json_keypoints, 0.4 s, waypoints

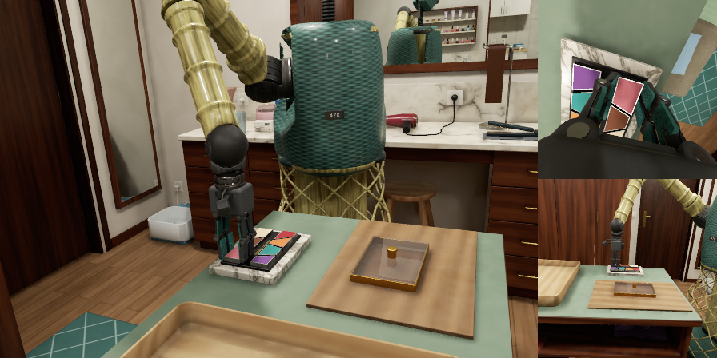R 701 -258 44, 0 0 -100, -37 -93 0, 38. Base. Camera 1571 -104 464, -95 -8 -29, -6 100 -7
{"arm": {"points": [701.1, -257.2, 164.5, 711.7, -230.8, 44.4, 690.4, -284.5, 44.6]}, "base": [0.0, 0.0, 0.000]}

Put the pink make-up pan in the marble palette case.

{"arm": {"points": [700.5, -257.7, 162.9, 708.2, -238.5, 42.8, 692.7, -277.5, 42.9]}}
